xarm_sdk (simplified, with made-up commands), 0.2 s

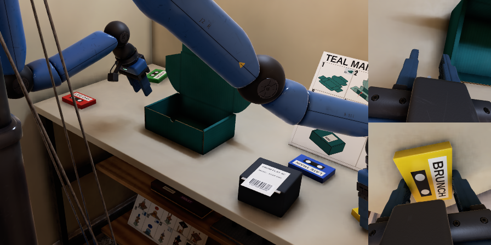R 479 -616 20, -13 -22 -97, 86 -51 0, 68. L 479 170 117, 43 0 -90, 0 -100 0, 36. Base. Camera -430 -801 680, 67 58 -46, 66 -75 2
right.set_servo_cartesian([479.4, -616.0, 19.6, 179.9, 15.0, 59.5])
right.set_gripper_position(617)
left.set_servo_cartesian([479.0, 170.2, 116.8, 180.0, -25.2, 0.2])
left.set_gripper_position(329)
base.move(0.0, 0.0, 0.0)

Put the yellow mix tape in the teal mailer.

right.set_servo_cartesian([482.4, -609.1, 42.7, 180.1, 14.8, 59.8])
right.set_gripper_position(529)
left.set_servo_cartesian([479.0, 170.4, 116.7, 180.0, -25.3, 0.2])
base.move(-0.1, 0.0, 0.0)
